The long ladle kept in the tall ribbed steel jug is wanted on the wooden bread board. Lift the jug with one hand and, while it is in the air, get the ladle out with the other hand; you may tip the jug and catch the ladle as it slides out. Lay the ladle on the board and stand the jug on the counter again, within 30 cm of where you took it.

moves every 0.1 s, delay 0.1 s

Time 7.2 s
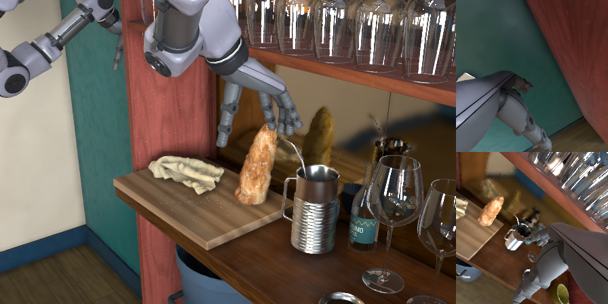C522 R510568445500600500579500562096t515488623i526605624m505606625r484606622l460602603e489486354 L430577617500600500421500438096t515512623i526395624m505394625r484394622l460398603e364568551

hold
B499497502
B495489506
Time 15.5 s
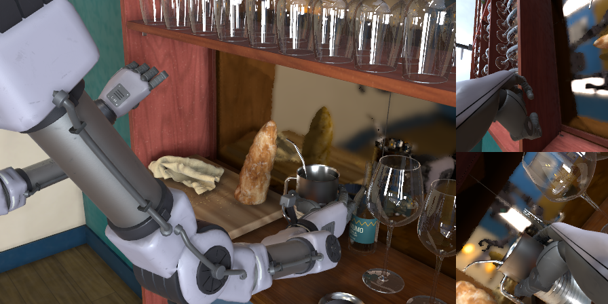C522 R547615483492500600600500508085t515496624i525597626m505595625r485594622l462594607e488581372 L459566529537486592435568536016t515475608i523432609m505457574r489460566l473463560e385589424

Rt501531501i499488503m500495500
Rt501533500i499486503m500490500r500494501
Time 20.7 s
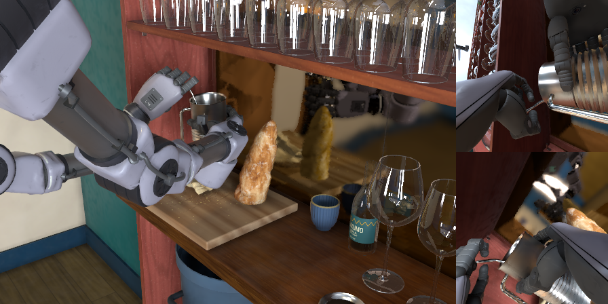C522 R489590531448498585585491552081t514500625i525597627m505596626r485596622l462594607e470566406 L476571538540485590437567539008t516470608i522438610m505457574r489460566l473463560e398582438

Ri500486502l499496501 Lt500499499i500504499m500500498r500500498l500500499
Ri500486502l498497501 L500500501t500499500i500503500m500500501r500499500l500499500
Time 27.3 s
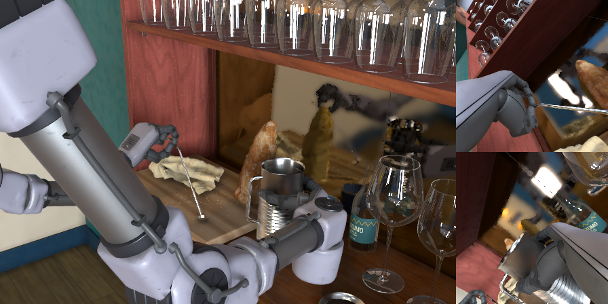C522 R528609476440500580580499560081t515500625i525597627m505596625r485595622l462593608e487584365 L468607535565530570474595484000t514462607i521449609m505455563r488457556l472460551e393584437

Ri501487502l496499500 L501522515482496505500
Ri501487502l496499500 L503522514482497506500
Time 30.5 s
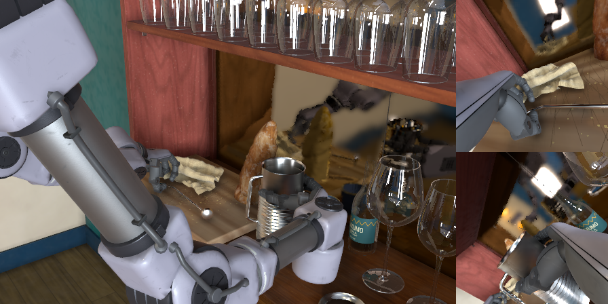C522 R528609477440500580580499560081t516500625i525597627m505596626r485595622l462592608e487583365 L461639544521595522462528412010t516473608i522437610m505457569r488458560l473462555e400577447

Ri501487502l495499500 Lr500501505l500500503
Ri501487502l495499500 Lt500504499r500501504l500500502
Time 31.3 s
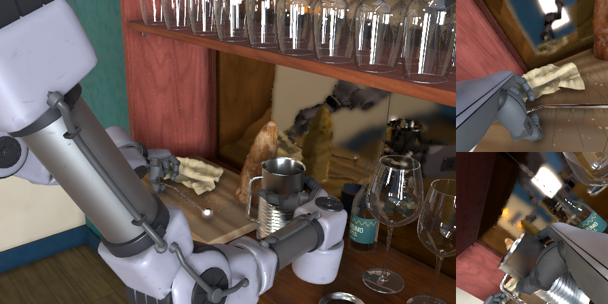C522 R528609477440500580580499560081t515500625i525597626m505596626r485596622l462594607e487584365 L461639544521595521463528412015t516477607i522436610m505457574r489460566l473462559e401577448

Ri501487502l495496501 Lt500498500
Ri501487502l495498500
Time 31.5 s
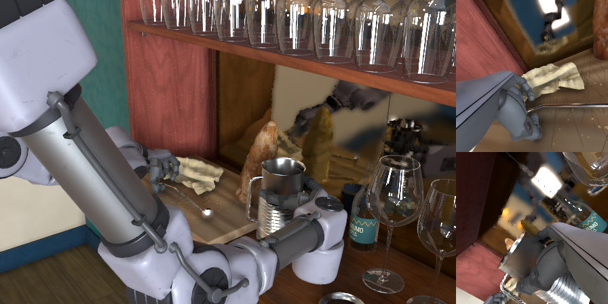C522 R528609476440500580580499560081t515500625i525597627m505596626r485596622l462592608e487584365 L461639544521596521463528411014t516476607i522436610m505457574r489460566l473462559e400577447

Ri502487502l494500499 Lt500498501
Ri502487502l494500499
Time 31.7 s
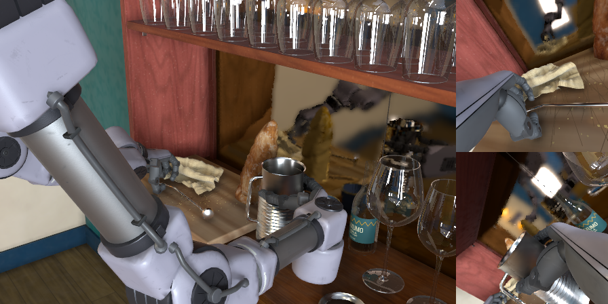C522 R528609476440500580580499560081t515500625i525597627m505596626r485595622l462592608e487584365 L461640544521596521463528411013t516475607i522436610m505457574r489460566l473462559e400577447

Ri502487502l494499500 Lt499499501
Ri502487502l494499500 Lt499499501
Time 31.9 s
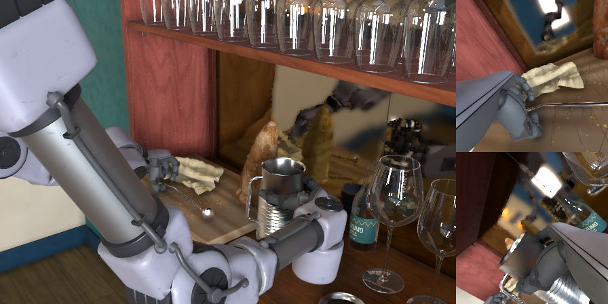C522 R528609476440500580580499560081t515500625i525597627m505596626r485595622l462593608e487584365 L461640544521596521463528412013t516474608i522436610m505457574r489460566l473462559e400577447

Ri502487502l494499500
Ri502487502l494499500
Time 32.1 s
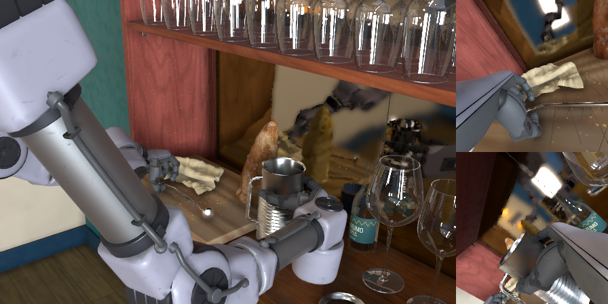C522 R528609476440500580580499560081t515500625i525597627m505596626r485595622l462593608e487584365 L461640544521595521463528412013t515474608i522436610m505457574r489460566l473462559e400577447

Ri502487502l494499500
R501501500i502487502l494498500 Lt500500501
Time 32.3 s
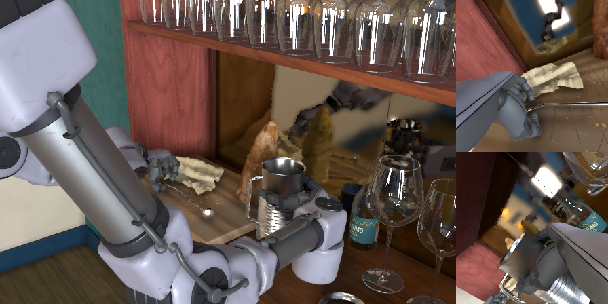C522 R528609476440500580580499560081t515500625i525597627m505596626r485595622l462593608e487584365 L461640544521595521463528412012t515473608i522436610m505457574r489460566l473462559e400577447

R501504500i502487502l494498500
R501507500i502487502l494498500 L499499499501500499500t500505501i500496500
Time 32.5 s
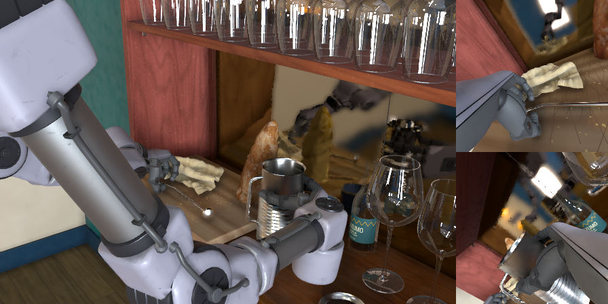C522 R528609476440500580580499560081t515500625i525597627m505596626r485595622l462593608e487583365 L461640544521595521463528412012t515473608i522436610m505457574r489460566l473462559e400577447

R500510500500500501500i502487502l494499500 L499493499502499498500t500508502i501495500
R500511500i502487502l494499499 L497485497504498497500t500508502
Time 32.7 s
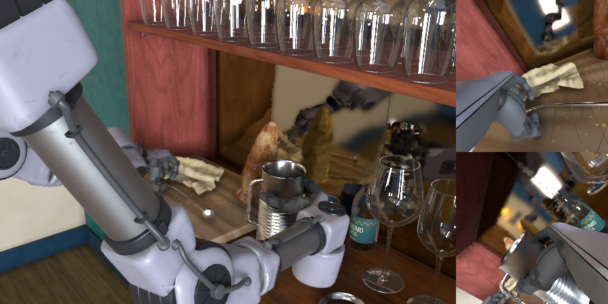C522 R528611477440500580580499560081t515500625i525597627m505596626r485595622l462592608e488583366 L461639544522595522463529412015t515475609i523434610m505457574r489460566l473462559e400577447

R500509500i502487502l494499499 L495477496505498495500t500503500
R501506500i502487502l494499500 L491471492506497494500t500502499i500497500
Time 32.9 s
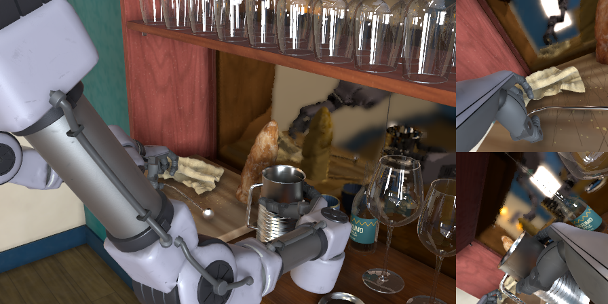C522 R528613476440500580580500560081t515500625i525597627m505596626r485595622l462593608e489582367 L460635543523594525465532412022t515481611i523431610m505457574r489460566l473462559e399579445

R501505500i502487502l494499500 L486467488507496493500t500504498i500494500
R500504500t501516501i501494501m500494500r500497500l497500500 L482470485507496493500i500493500
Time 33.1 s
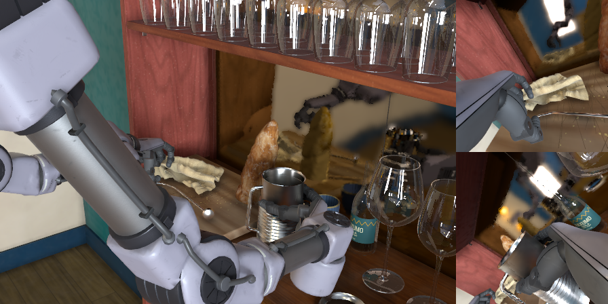C522 R528615476440499580580500560081t515500625i525597627m505596626r485595622l462593608e490582368 L458629541527592530469538413023t515481610i523429610m505457574r489460566l473462559e396582440

Rt500499500i500499500m500499500r500499500 L480474485506497494500
Ri500501500m500501500r500501500 L481478486505497495500t501500500
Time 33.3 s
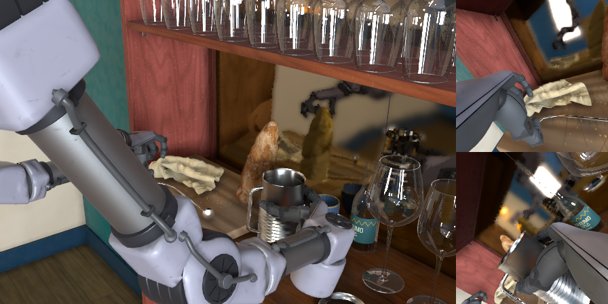C522 R528615477440499580580500560082t515500625i525597627m505596626r485596622l462593608e490581368 L455622538531588535473543414028t515484609i523425610m505457574r489460566l473462559e392585433

L484484487504498496500t500499500
Rt500501500i500502500m500502500r500502500l500501500 L487488490503499497500
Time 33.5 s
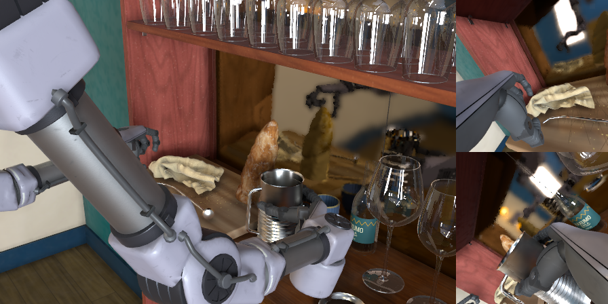C522 R528615477440500580580500560085t515497624i525598627m505597626r485596622l462593607e490581368 L451618535533586538476547415029t516484609i524424610m505457574r489460566l473462559e389588428

Rr500502500 L490492493502499498500
Rt500496500i500503499m500505500r500505500l499505498 L494495496
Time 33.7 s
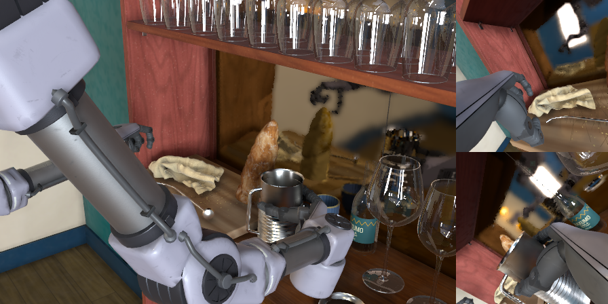C522 R528615476440500580580500560087t515497624i525600626m505598626r485597622l462593607e490581368 L448616533534585540478549416029t515484609i524423610m505457574r489460566l473462559e386589424

Rt500490499i500505499m500508500r499507500
Rt500489498i501506498r499507500l498509496
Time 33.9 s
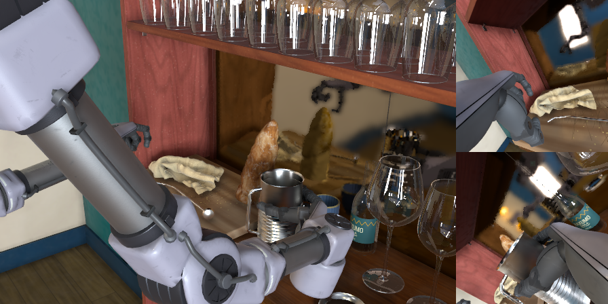C522 R528615476440500580580500560091t515494624i525600626m505601626r484600622l462595607e490581368 L447615533534585541478549416028t515484609i524423610m505457574r489460566l473462559e385589423

Rt500495498
Rt500499500i500502499
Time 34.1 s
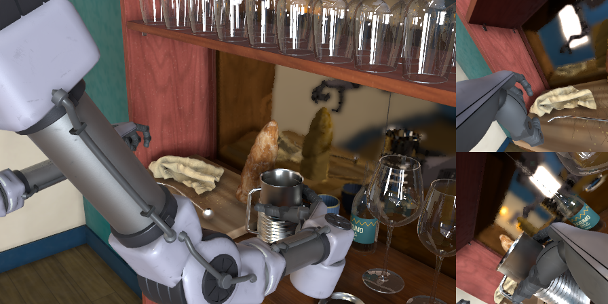C522 R528615476440500580580500560096t515487623i526605625m505606626r484605622l461600604e490581368 L447615533534585541478549416028t515484609i524423610m505457574r489460566l473462559e385589423

R502500498t500501500
R505500494500501500500
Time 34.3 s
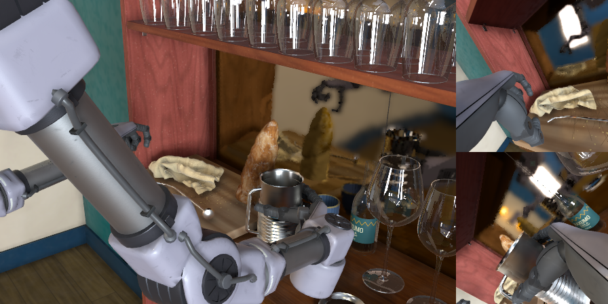C522 R528615476440500580580500560096t515487623i526605624m505606626r484606622l460602603e490581368 L447615533534585541478549416028t515484609i524423610m505457574r489460566l473462559e385589423

R509500487500502500500
R512499481500504500500
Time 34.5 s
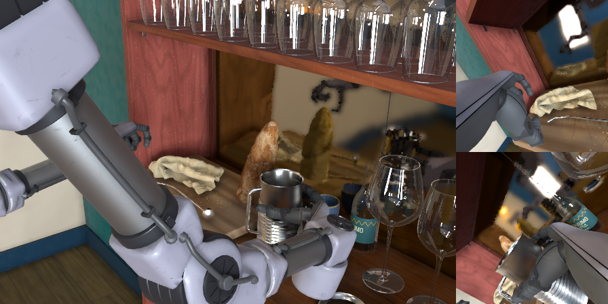C522 R529615475440500580580500560096t515488623i526605624m505606626r484606622l460603603e490581367 L447615533534585541478549416028t515484609i524423610m505457574r489460566l473462559e385589423

R514498477500505500500
R514496475500505500500
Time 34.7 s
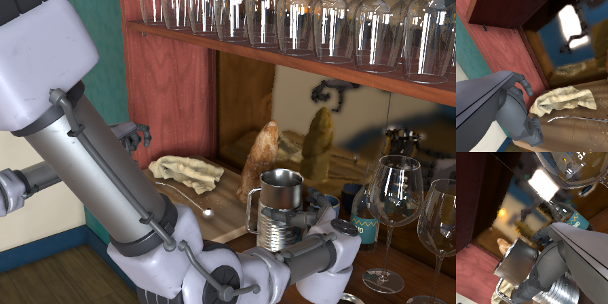C522 R532615471443500582582500557096t515488623i526606624m505606626r484606622l460603603e490582364 L447615533534585541478549416028t515484609i524423610m505457574r489460566l473462559e385589423

R513494476500505500500
R509493479501505500500
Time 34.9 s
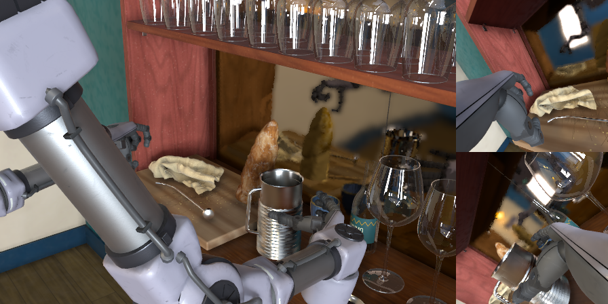C522 R535614465446500584584500554096t515488623i526606624m505606626r484606622l460603603e490583358 L447615533534585541478549416028t515484609i524423610m505457574r489460566l473462559e385589423

R506492484501505500500
R503493489500504500500
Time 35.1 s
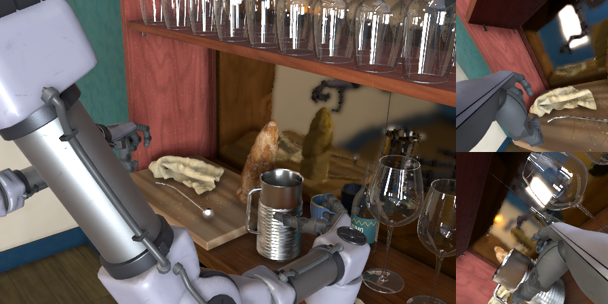C522 R537613461449500586586500551096t515488623i526606624m505606626r484606622l460603603e490584353 L447615533534585541478549416028t515484609i524423610m505457574r489460566l473462559e385589423

R501494493
hold
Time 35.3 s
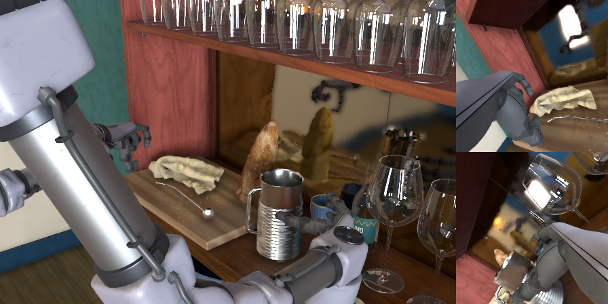C522 R538611459451500587587500549096t515488623i526606624m505606626r484606622l460603603e489585349 L447615533534585541478549416028t515484609i524423610m505457574r489460566l473462559e385589423

hold
hold
